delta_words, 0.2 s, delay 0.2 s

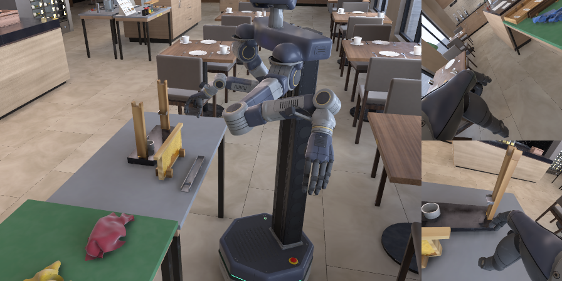R -109 791 1853, -26 94 -23, -75 -5 66, 69, tips 15 5 124, 24 89 125, 6 89 125, -10 40 66, -22 38 60. L 273 603 910, -13 99 -7, 23 10 97, 96, tips 15 12 123, 21 -106 124, 4 -106 125, -13 -107 122, -28 -104 102. Base. Camera 963, -1 46 89, 100 1 0

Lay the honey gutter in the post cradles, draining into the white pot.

R left 34 up 33 near 82 ccw 6 open 1t500500500i500500500m500500500r500500501l500500500 L right 0 tipaway 0 B500500500
